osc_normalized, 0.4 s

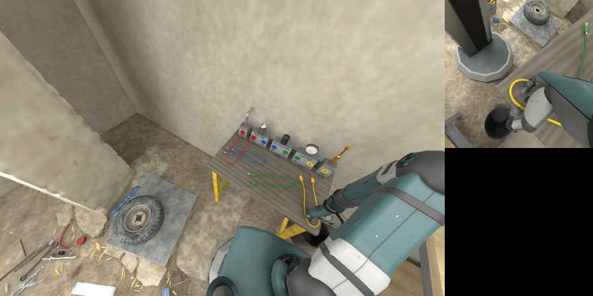R 384 -170 20, -6 -57 -82, -6 82 -57, 22, tips 17 24 107, 15 79 110, 6 44 74. Base. Camera 7 206 856, 55 28 -79, 45 -89 0

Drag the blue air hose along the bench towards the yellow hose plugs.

[0.136, 0.124, 0.298, -0.057, -0.139, -0.105, 0.60, 0.000, 0.000, 0.000, 0.017, -0.074, -0.019, 0.000, 0.000, 0.000, 0.000, 0.000, 0.000]
